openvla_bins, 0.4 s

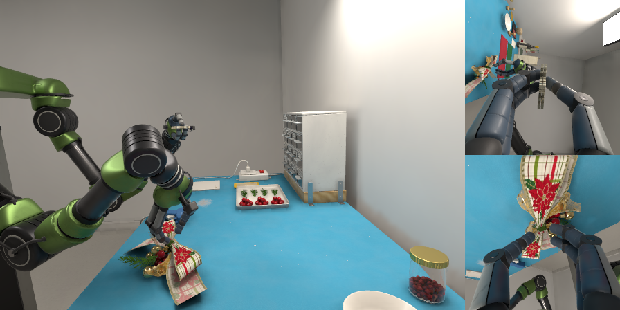R -146 182 600, -14 91 39, -69 19 -70, 23, tips 0 -21 146, 12 20 147, -12 20 146. L -179 -98 890, 43 11 -90, -3 -99 -13, 1, tips 0 9 144, 12 -8 146, -12 -8 145. Camera 364, -6 -98 -17

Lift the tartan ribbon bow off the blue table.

127 132 132 136 133 94 48 128 128 128 128 128 128 128 128 128 128 128 128 128 128 128 1 128 128 128 128 128 128 128 128 128
